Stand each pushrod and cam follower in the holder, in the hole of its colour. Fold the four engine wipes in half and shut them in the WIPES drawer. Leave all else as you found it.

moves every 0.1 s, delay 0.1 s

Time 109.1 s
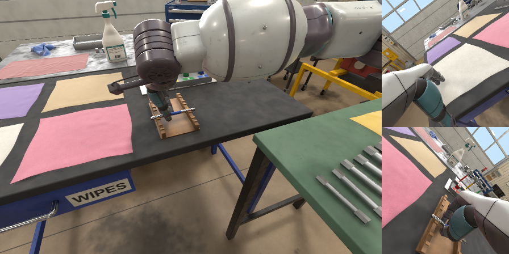C541 R482585362520598507465501594007t522543653i529570655m505571656e597520338 L332587285500600500530500405119t521513652i530370654m506370654e356595167 E483541

Rt501511496i500492496m501495497
Rt502518493i500486495m501492497
Rt502519493i500485494m501492496
hold
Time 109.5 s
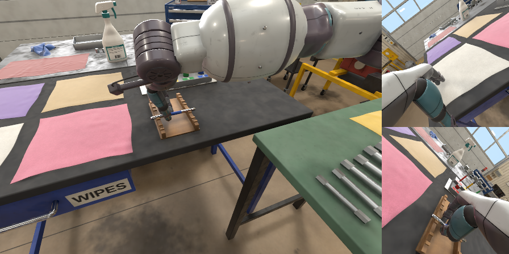C541 R482585362520598507465501594005t522545652i530569654m506570655e597520338 L332587285500600500530500405119t521513652i530370654m506370654e356595167 E483541

Ri499487495
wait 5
R500500500
hold
hold
hold
hold
R500495500
R500488500
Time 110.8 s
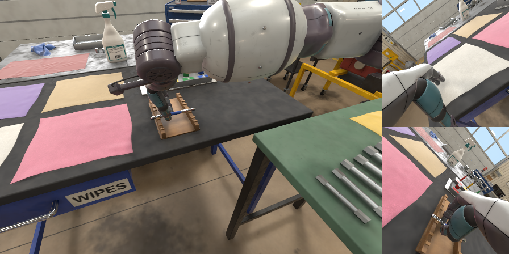C541 R482585362520598507465501594005t522545652i530569654m506570654e597520338 L332587285500600500530500405119t521513652i530370654m506370654e356595167 E483541

R501478501500500501500e503489497 Le500500501
R502472504500500502500e507486495
R507473514498500507500
R512479524496500512500
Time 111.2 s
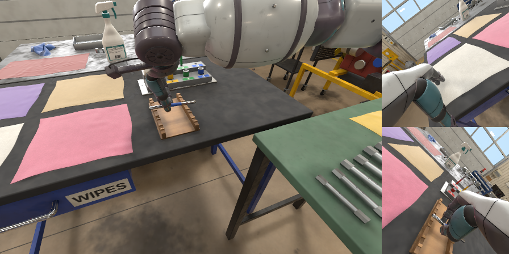C541 R483576363517598506465500594004t522545652i530569654m506570654e599517337 L332587285500600500530500405119t521513652i530370654m506370654e356596168 E483541

R516484530494500515500
R517485532494500516500
R516485532495500516500e533511485
R515486532495500516500
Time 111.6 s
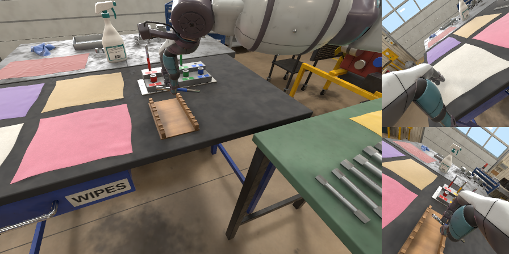C541 R488569376496600498465501594004t522545652i530569654m506570654e612521331 L332587285500600500530500405119t521513652i530370654m506370654e356596167 E483541

R516485533495500516500
R517487533495500516500
R516487533495500517500
R516487532494500517500
